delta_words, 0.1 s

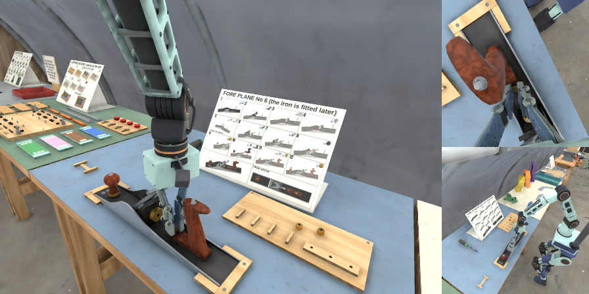R -88 378 419, 0 100 1, -78 0 -62, 10. Base. Camera 423, 2 41 91, 100 -4 0

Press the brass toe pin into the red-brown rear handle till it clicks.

R right 1 down 7 tipaway 0 close 10 B500500500
